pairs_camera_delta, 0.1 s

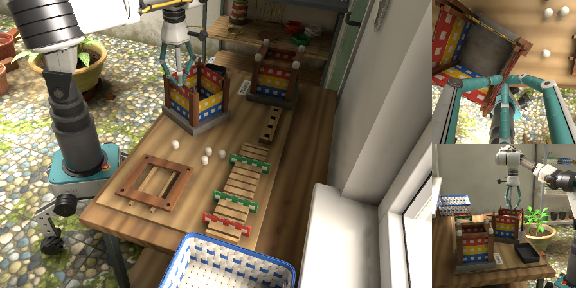R -112 -184 1011, -1 72 69, -76 45 -48, 0, tips 0 -8 199, 5 4 199, -3 4 199. Base. Camera 1481, 5 -75 -67

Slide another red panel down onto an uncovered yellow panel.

position x=+0 y=+5 z=+4 rotation rx=+0.1 ry=+0.1 rz=-0.1 grip=+8 thumb thumb_x=+0 thumb_y=+13 thumb_z=-6 index index_x=-15 index_y=-10 index_z=-7 middle middle_x=+15 middle_y=-11 middle_z=-8 | base forward=+0 left=+0 turn_left=+0.0
